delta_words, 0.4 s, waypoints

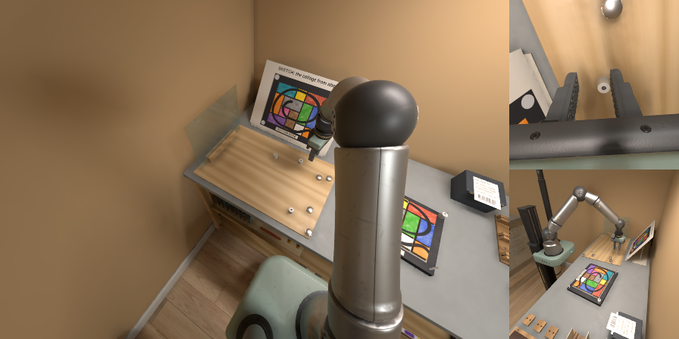R 243 602 489, 0 100 0, -66 0 -75, 32. Base. Camera 690, 0 82 57, 100 0 0

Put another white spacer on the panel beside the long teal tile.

R left 39 down 25 away 20 tipaway 0
